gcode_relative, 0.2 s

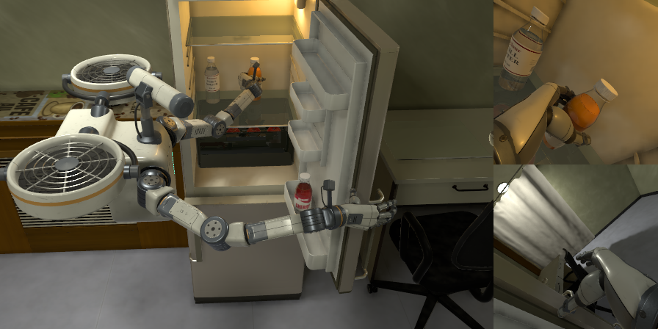R 701 -298 1192, 53 83 -17, 84 -54 0, 96, tips 15 -12 123, 21 106 124, 4 106 125, -13 107 122, -28 104 102. L 433 755 1099, 52 81 -27, 84 -54 1, 79, tips 15 1 125, 21 -93 126, 4 -94 125, -12 -95 122, -27 -95 107. Camera 294 -1293 2011, 4 82 -57, 100 -5 0

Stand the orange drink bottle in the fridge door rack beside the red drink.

T2 G91 G1 X0.7 Y0.9 Z0.2 A0.1 B-0.2 C0.0 S78.2
T2 M100 (thumb) 0.1 -1.7 0.1
T2 M100 (index) 0.0 1.0 0.0
